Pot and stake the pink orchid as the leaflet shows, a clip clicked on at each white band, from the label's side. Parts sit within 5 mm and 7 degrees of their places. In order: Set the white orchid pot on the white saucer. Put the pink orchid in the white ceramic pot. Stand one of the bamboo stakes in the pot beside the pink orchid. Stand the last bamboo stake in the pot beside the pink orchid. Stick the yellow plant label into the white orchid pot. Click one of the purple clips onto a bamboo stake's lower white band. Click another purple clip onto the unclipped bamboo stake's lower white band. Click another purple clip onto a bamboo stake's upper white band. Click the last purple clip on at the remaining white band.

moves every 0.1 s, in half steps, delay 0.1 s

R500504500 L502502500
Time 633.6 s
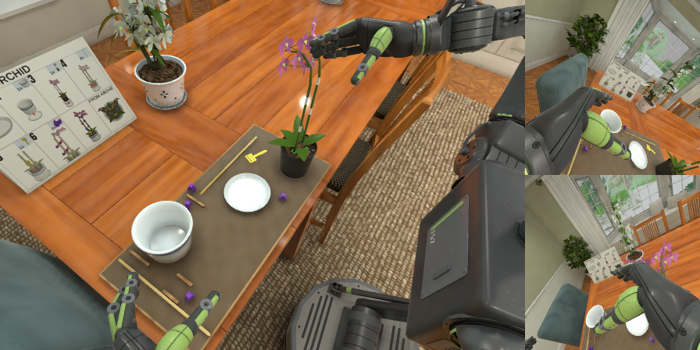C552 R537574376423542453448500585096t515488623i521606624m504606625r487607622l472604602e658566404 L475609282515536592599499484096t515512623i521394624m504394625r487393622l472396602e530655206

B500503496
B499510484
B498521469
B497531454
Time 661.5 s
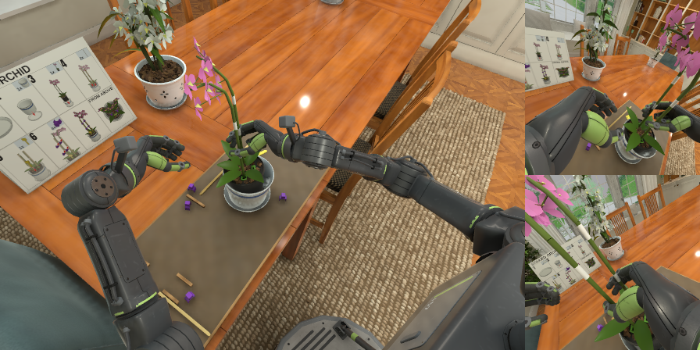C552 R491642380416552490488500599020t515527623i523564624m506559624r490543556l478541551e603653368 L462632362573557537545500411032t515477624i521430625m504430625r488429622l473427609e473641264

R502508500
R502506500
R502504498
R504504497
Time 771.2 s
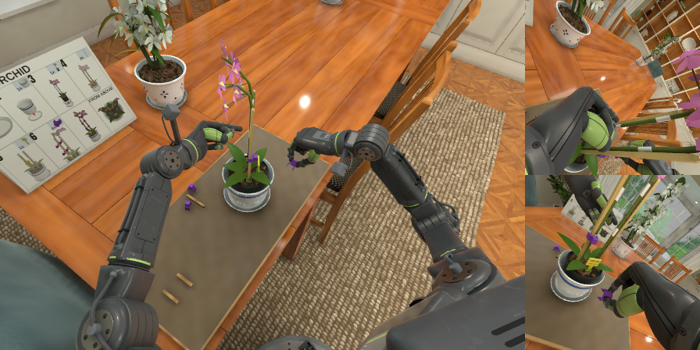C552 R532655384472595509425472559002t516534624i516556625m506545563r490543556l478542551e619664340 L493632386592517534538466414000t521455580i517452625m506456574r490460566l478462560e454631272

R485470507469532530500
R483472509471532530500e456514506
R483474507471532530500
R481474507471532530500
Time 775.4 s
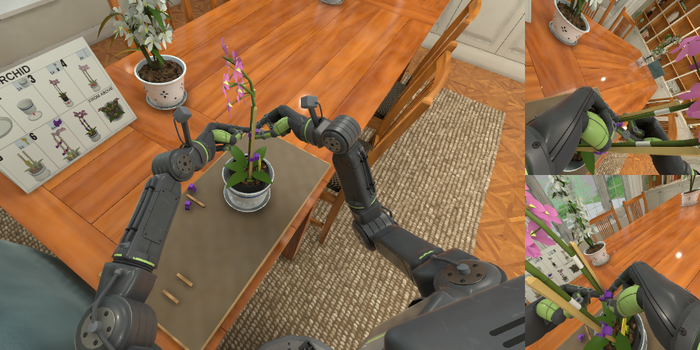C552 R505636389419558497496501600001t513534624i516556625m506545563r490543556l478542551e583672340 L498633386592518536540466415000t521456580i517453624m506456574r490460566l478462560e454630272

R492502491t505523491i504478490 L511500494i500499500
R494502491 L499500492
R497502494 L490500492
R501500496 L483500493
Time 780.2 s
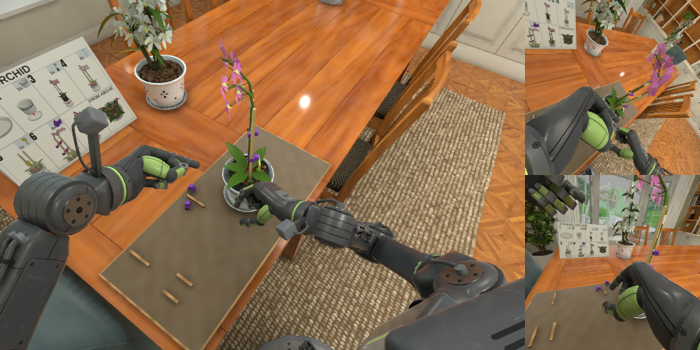C552 R495651336441580504463468588014t515526624i515567625m506543574r490540566l478539559e583678334 L476606333586542530546465418000t521456580i518452625m506456574r490460566l478462560e429609232

R431570512536514463500 L570542435515498479500
R428570529533512460500 L581544465518498473500
R429566545529508456500 L570536492514500473500
R431560557525502455500 L548522506507502481500
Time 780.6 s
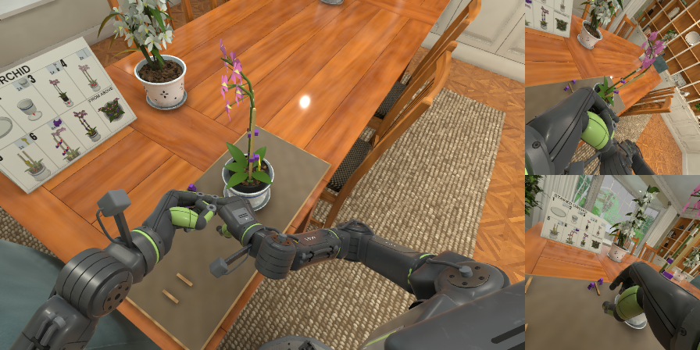C552 R481666341467589532461456581014t515526624i515567625m506543574r490540566l478539559e569675333 L490614321590524535542468415000t521456580i518452625m506456574r490460566l478462560e427617216

R432552565520494454500 L528512509502502489500
R436544566518486452500
R442536565514478451500
R448528562508474454500
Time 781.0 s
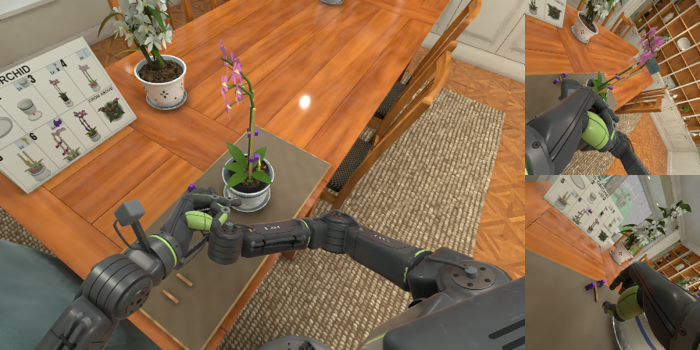C552 R469677356497589545441462571014t515526624i515567625m506543574r490540566l478539559e557667335 L495616322592517535539466414000t521456580i518452625m506456574r490460566l478462560e427620218

R454522561506468456500e463440523
R459518556505464460500 Le498486498
R464512551502460463500
R468510546500458465500
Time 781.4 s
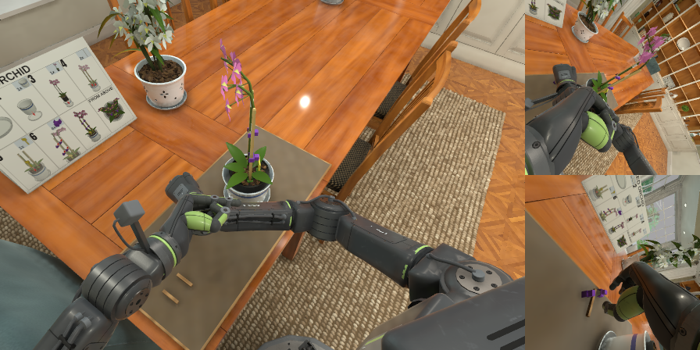C552 R460681369515585551418482554014t515526624i515567625m506543574r490540566l478539559e549656338 L494615322592517535539466414000t521456580i518452625m506456574r490460566l478462560e427619218

R474506539499462472500
R482504527498470480500
R490500514498482490500
hold
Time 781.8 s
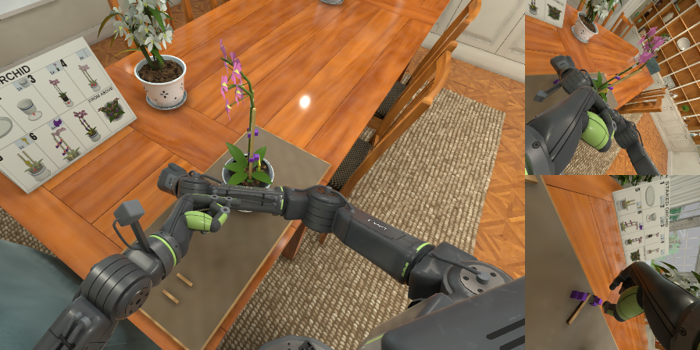C552 R455682377519582555405500533014t515526624i515567625m506543574r490540566l478539559e545648340 L494615322592517535539466414000t521456580i518452625m506456574r490460566l478462560e427619217

hold
R502502500500500500500
hold
hold
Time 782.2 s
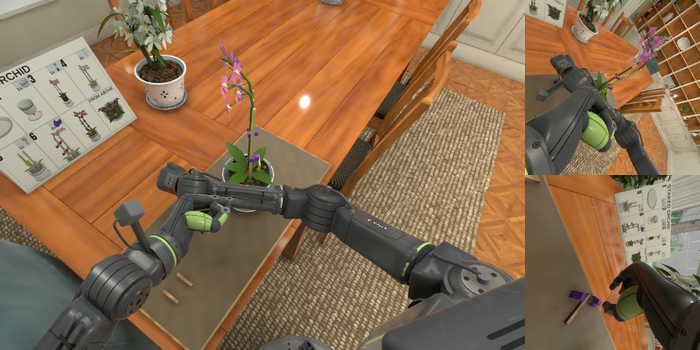C552 R455682377518582555405500531014t515526624i515567625m506543574r490540566l478539559e545648340 L495615322592517535539466414000t521456580i518452625m506456574r490460566l478462560e427619217

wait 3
R504502501 L505502503
hold
R504502501
hold
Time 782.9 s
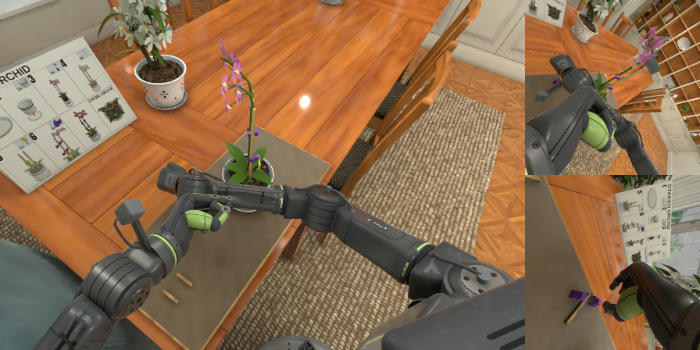C552 R455682377518582555405500531014t515526624i515567625m506543574r490540566l478539559e545648340 L495615323592517535539466414000t521456580i518452625m506456574r490460566l478462560e427619218

hold
R507512507
R513524514 L504502499
R518532521
R516532524500500498500
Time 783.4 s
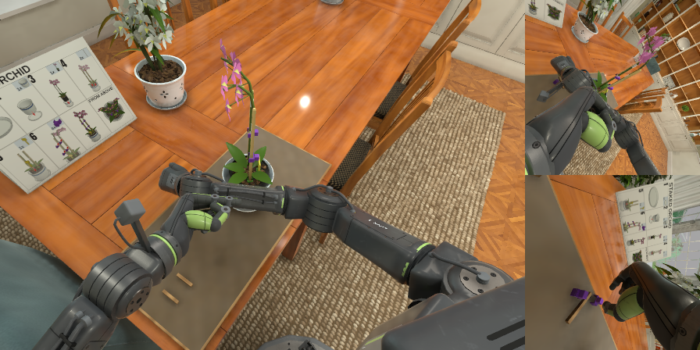C552 R456684379518582555405500531014t515526624i515567625m506543574r490540566l478539559e546649340 L495615323592517535539466414000t521456580i518452625m506456574r490460566l478462560e427619218

R514530520
R507524515
R506522513
R506518511
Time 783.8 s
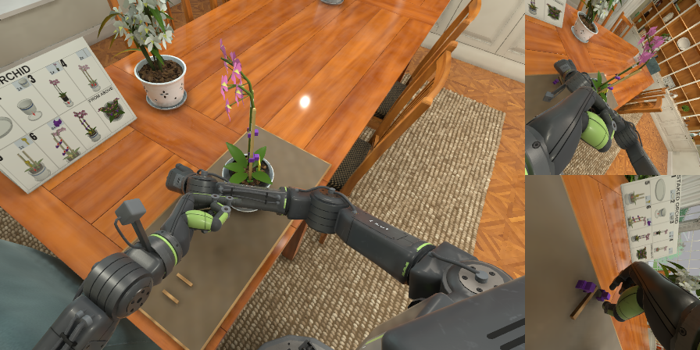C552 R459690383519582554405501531014t515526624i515567625m506543574r490540566l478539559e548651340 L495615323592517535539466414000t521456580i518452625m506456574r490460566l478462560e427619218

R505512507
hold
hold
hold
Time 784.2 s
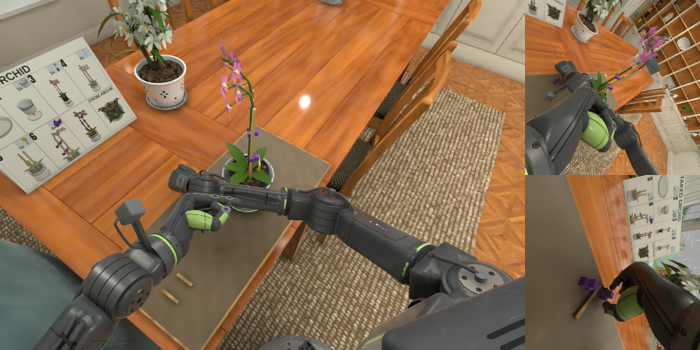C552 R459692385519582554405501531014t515526624i515567625m506543574r490540566l478539559e548652340 L495615323592517535539466414000t521456580i518452625m506456574r490460566l478462560e427619218

hold
R500500500498498502500t500504500i500497500
R500498500
Rt500504500
Rt500504500i500497500
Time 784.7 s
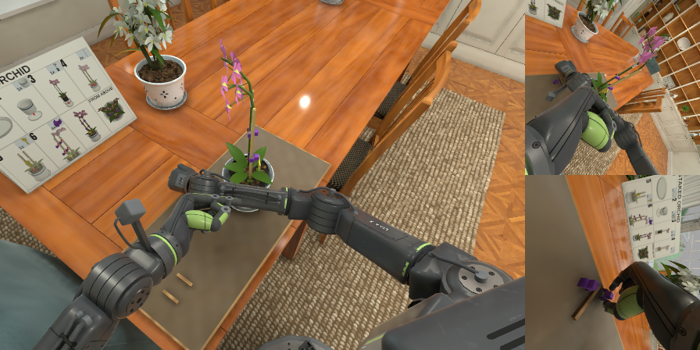C552 R459692385518582554405501530009t515530624i515565625m506543574r490540566l478539559e548652341 L495615323592517535539466414000t521456580i518452625m506456574r490460566l478462560e427619218

Ri500497500
Rt500503500i500497500
Rt500504500i500496500
hold
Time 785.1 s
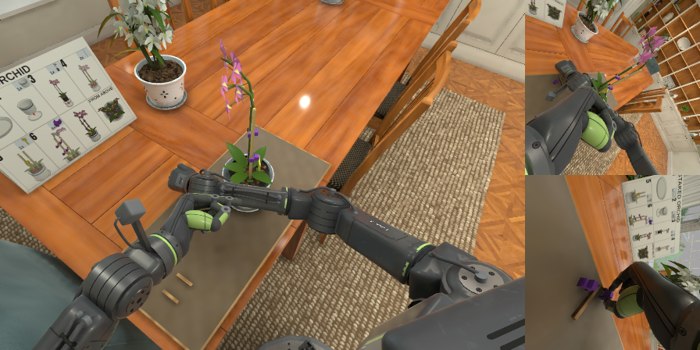C552 R459692385518582554405501531005t515533624i515562625m506543574r490540566l478539559e548652341 L495615323592517535539466414000t521456580i518452625m506456574r490460566l478462560e427619218

Rt500502499i500498499
Rt501508498i501492498m500500498r500500498l501500499
Rt501509497i501491497m500500497r500500497l501500497
Rt501510497i501491497m500500497
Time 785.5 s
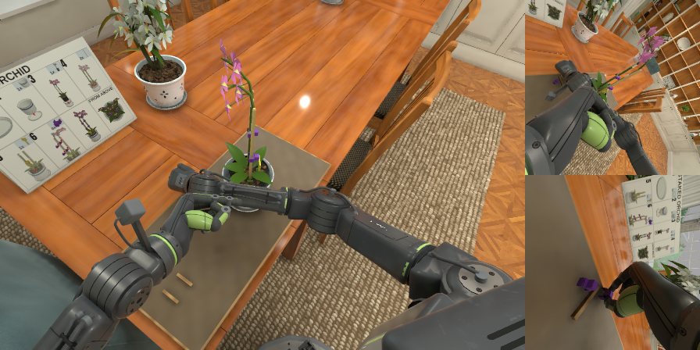C552 R459692385518582554405501531001t515535624i516559625m506544573r490540565l479539559e548652341 L495615323592517535539466414000t521456580i518452625m506456574r490460566l478462560e427619218

Rt501510497i501490497m500500497r500500497l501500497 L504500501
R502490500t501510497m500500497r500500497 L514490508489498496500
R502472498m500500497l501500498 L525474518476496492500
R500448486498504511500m500500497r500500497l500500498 L532466533464490492500
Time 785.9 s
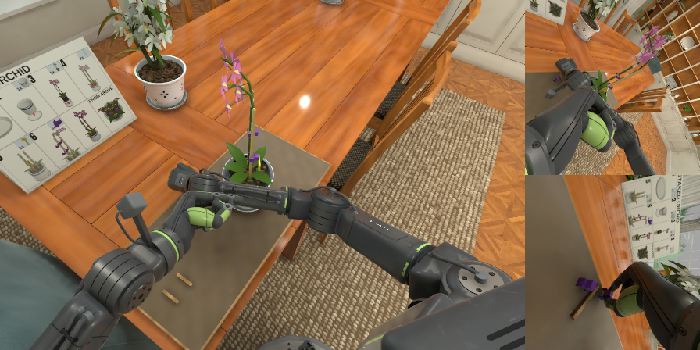C552 R459690384518582554405501531000t515536624i516558625m506544569r490540561l479539555e548651341 L496614324592517535539461417000t521456580i518452625m506456574r490460566l478462560e427618219

R498434468498508521500e511486514 L529466548456482494500
R499438447495514531500t501511497m500500497r500501497l500500498e516500509 L514478569467472500500
R500450431493520542500e518518501 L495496586485464507500
R512462429490522546500t501513496i502488496m500500497l500501498 L476516594504462511500
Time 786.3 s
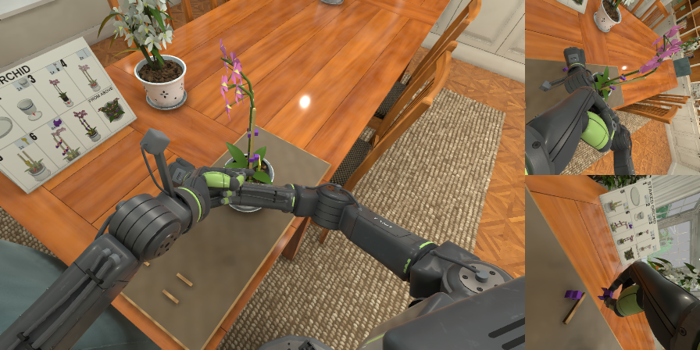C552 R458678376507586551409485538000t515536624i516558625m507544566r490540558l479539553e551651343 L500608337587524544549441436000t521456580i518452625m506456574r490460566l478462560e431604234

R523464433488524547500t502515494i503486494m500500497r500501499 L468524597519462513500
R539464442486524545500t502518493i503483493m500501498l500501499 L464530596529464513500
R552462448484522546500t502520492i503481492r499501499l500501499 L468534593533468514500
R565462456484522546500t502521491i503479491r499501499 L486532584529474513500e526554567
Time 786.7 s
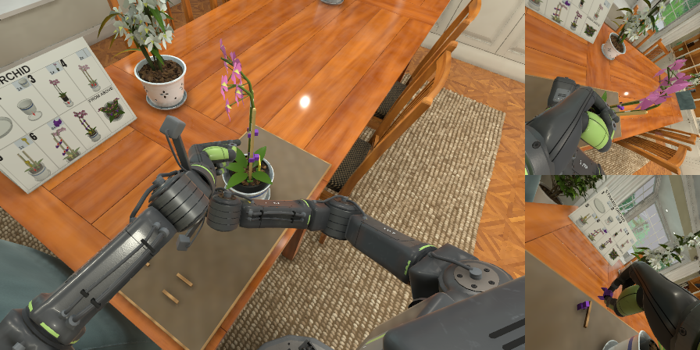C552 R462670362484588544426460554000t515537624i516558625m507545563r490541557l478540551e558660341 L492612358569523568570455444000t521456580i518452625m506456574r490460566l478462560e436602246

R577462464482522546500t503523491i504478491l500501500 L512526571522482508500e533566569
R587460473479520544500t503523490i504477490r500501499l500501500 L525516550513490504500e533560559
R596460479477520543500 L528512530e525544540
R600460489477518541500 L517504513e514518522
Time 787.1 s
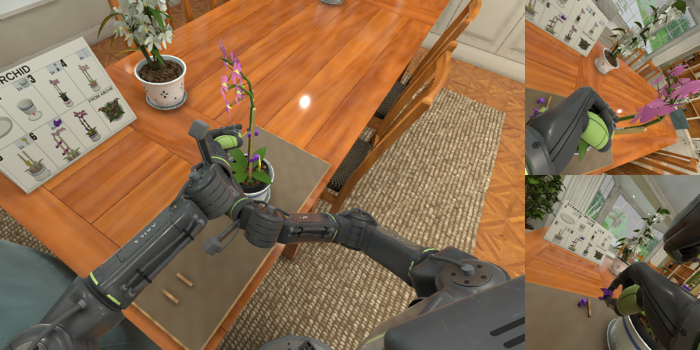C552 R477660354461585536452448570000t514537624i517558625m507545563r490542556l478542551e571670338 L494616372561517578578466447000t521456580i518452625m506456574r490460566l478462560e442615260

R601462496476516539500
R601456507474514537500e565510501
R598456515473514533500t505522491e562502503
R594454524471512532500e556494506
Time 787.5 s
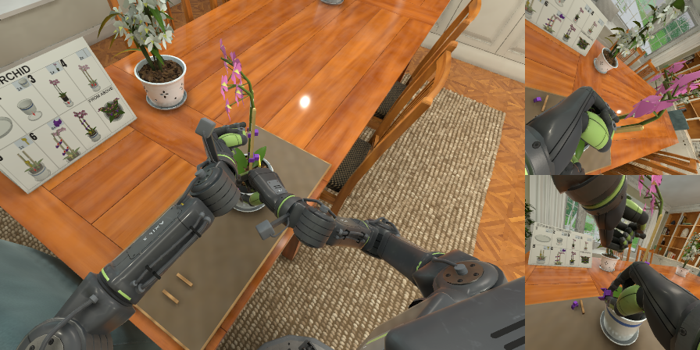C552 R498650353441576527476451584000t514538623i517558625m507545563r490543556l478542551e587676336 L496617373561517578578466447000t521456580i518452625m506456574r490460566l478462560e444619262

R587450531471508530500
R578446541468506526500t505521491i503479490m500500499r500501500
R568440549466504524500t504514495i502486494
R549434560463500521500t503509497i501491497
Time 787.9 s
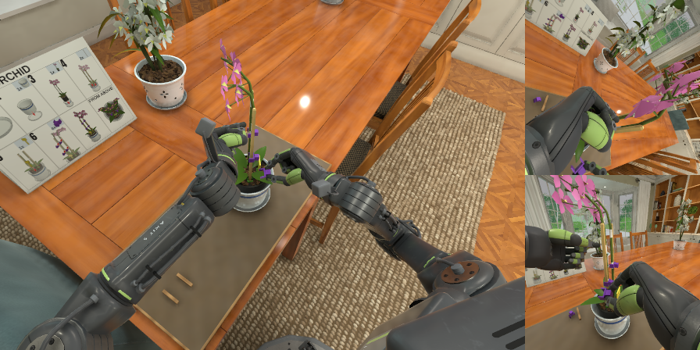C552 R515638360427567514490469594000t515537624i516558625m507545563r490543556l478542551e600676336 L496617373561517578578466447000t521456580i518452625m506456574r490460566l478462560e444619262

R532432567462498517500e477446553
R506432566464494513500
R482440560467494508500i501489496
R468464536479494506500
